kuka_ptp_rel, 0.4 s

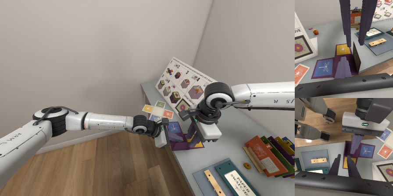R joints 110 39 -117 118 -82 70 -26, 384 -154 881, -1 0 -100, 98 18 -1, 26. L joints 65 25 -96 100 -115 26 -1, 423 -128 805, 15 -77 -62, -98 -19 1, 0. Torso joints 336. Base. Camera 154 11 1314, 75 10 -65, 13 -99 0

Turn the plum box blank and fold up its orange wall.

R: PTP_REL {A1 2.73, A2 0.21, A3 1.26, A4 -0.49, A5 3.04, A6 2.13, A7 18.33}
